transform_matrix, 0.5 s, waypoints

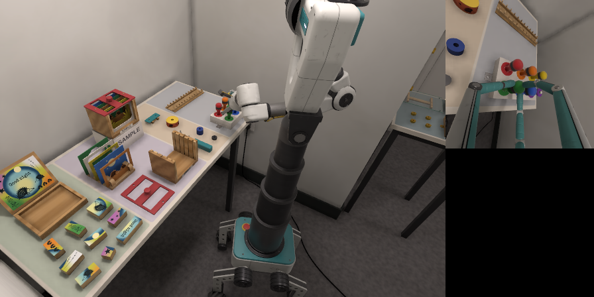R 232 -362 905, 25 -70 -67, -67 -62 40, 21, tips 0 -18 198, 10 7 198, -17 10 199. Base. Camera 180 680 1595, 5 -74 -68, -99 -11 4
matrix: 0.696 -0.672 0.252 0.232 -0.350 -0.624 -0.699 -0.362 0.627 0.398 -0.670 0.905; gripper: 0.021; thumb: 0.000 -0.018 0.198; index: 0.010 0.007 0.198; middle: -0.017 0.010 0.199
base: 0.000 0.000 0.000

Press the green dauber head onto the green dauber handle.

matrix: 0.696 -0.672 0.251 0.232 -0.350 -0.624 -0.699 -0.361 0.626 0.398 -0.670 0.895; gripper: 0.027; thumb: 0.000 0.009 0.188; index: -0.024 -0.014 0.179; middle: 0.020 -0.013 0.180
